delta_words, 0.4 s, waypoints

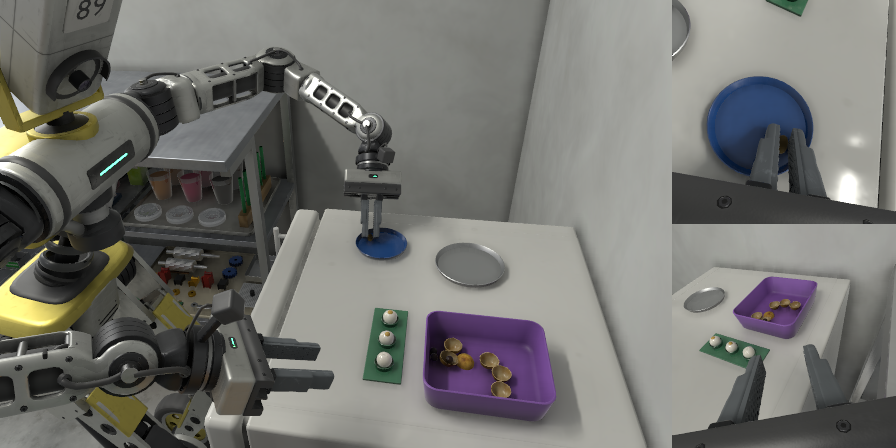R -38 479 411, 86 43 29, 35 -7 -93, 38. L 51 595 840, -6 70 -71, -100 -7 2, 10. Base. Camera 1467, -2 56 83, 100 3 0

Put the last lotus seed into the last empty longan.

L left 1 up 15 near 2 cw 1 tipright 1 close 2
